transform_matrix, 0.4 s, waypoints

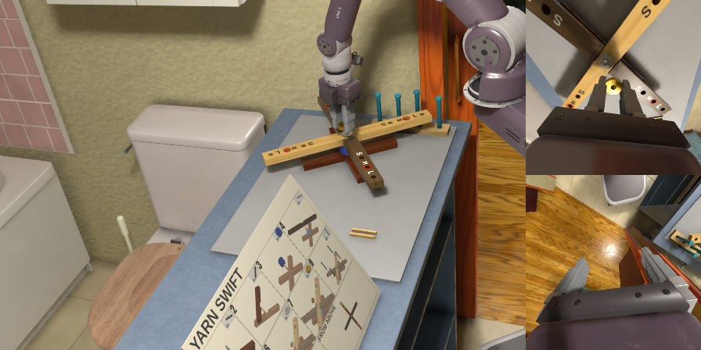R 319 -145 311, 0 0 -100, 0 100 0, 94. L 399 397 126, -1 0 -100, -90 -44 0, 27. Base. Camera -1062 898 1078, 81 -15 -57, -29 -94 -16
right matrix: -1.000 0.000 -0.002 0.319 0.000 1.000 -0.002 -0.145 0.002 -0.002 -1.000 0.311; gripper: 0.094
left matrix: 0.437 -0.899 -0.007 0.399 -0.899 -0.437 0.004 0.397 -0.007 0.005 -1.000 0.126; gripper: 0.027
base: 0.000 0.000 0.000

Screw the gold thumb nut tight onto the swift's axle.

right matrix: -1.000 0.000 -0.001 0.318 0.000 1.000 -0.001 -0.145 0.001 -0.001 -1.000 0.311
left matrix: 0.406 -0.914 -0.001 0.427 -0.914 -0.406 -0.005 0.382 0.004 0.002 -1.000 0.120; gripper: 0.000
